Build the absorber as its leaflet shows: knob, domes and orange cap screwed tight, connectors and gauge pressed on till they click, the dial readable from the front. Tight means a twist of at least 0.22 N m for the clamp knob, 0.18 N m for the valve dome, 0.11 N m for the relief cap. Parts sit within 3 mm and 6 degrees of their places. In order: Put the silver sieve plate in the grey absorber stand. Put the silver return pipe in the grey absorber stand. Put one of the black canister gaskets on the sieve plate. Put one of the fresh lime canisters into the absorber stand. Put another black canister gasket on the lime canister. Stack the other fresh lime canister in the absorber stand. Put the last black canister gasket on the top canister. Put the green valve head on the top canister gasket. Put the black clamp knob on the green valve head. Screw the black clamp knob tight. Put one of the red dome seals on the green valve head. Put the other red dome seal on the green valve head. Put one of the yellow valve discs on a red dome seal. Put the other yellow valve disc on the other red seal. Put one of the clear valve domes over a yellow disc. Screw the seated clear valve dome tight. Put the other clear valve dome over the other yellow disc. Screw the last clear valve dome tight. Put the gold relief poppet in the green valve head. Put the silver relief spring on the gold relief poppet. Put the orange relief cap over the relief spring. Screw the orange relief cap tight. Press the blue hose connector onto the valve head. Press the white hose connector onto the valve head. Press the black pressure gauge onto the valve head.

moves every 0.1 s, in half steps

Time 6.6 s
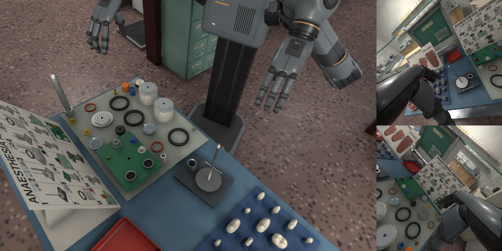C552 R448615431500600499454499411096t517487622i529606624m506607625r482607621e441591537 L562605369500600500546500589096t517513622i529394623m506393625r482393621e637618410

hold
B500500503
B500500510
B500500521
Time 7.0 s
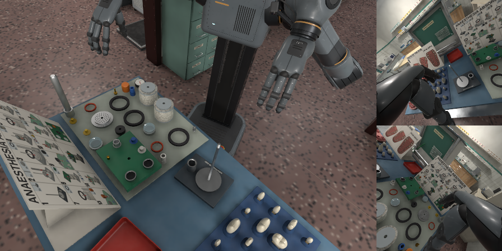C552 R450615429500600499456499410096t517487622i529606624m506607625r482607621e441591535 L564605369500600500544500590096t517513622i529394623m506393625r482393621e638618410

L504500498 B500500532
R504498498 B500500542
R505498497 B500500550
R504500498 L503500501 B500500557
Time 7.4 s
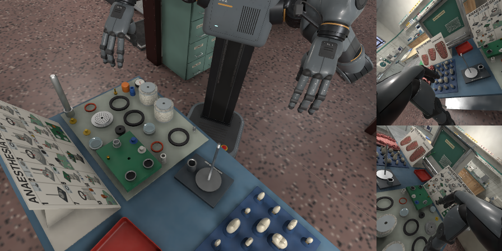C552 R463615413500600499468499405096t517487622i529606624m506607625r482607621e440591520 L585605369500600500532500595096t517513622i529394623m506393625r482393621e651618419

B500500563
B500500569
L503500501 B500500574
R502498499 B500500579
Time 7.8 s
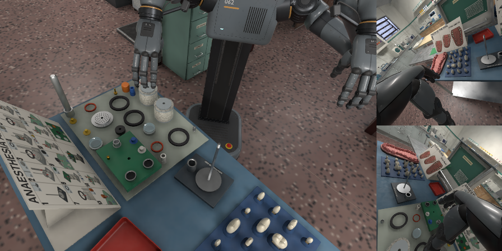C552 R484615395500600499486500401096t517487622i529606624m506607625r482607621e443591493 L612605374500600500514500599096t517513622i529394623m506393625r482393621e669618437

B500500581
B500500582
B500500581
R501500502 B500500578
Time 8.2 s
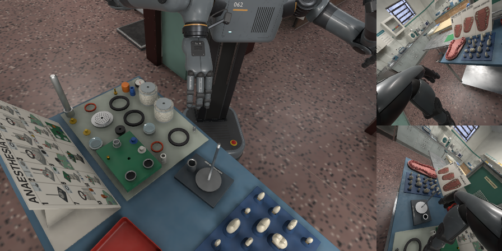C552 R522615376500600500513500401096t517487622i529606623m506607625r482607621e454592462 L650605390500600500487500599096t517513622i529394623m506393625r482393621e687618464

B500500575
B500500571
B500500565
R498500501 B500500558
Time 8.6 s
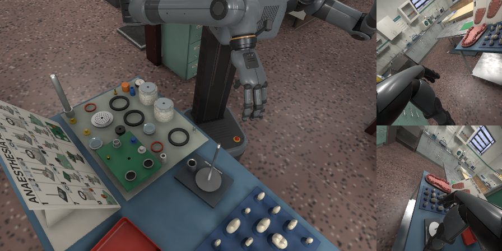C552 R553615369500600500533500406096t517487622i529606623m506607625r482607621e469592438 L675605410500600500467500594096t517513622i529394623m506393625r482393621e696618490

B500500550
L497498499 B500500541
B500500532
R497500499 L497500499 B500500523
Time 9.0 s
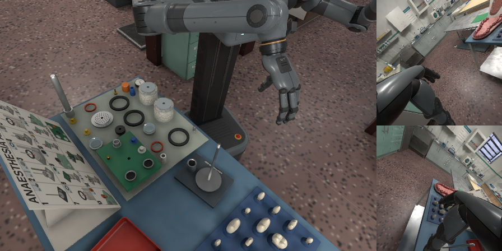C552 R571615368500600500544500410096t517487622i529606623m506607625r482607621e480591426 L688605423500600500456500590096t517513622i529394623m506393625r482393621e699618507

R497500499 L497500499 B500500512
R496500500 L496500497 B502500503
B508500499
B518500499
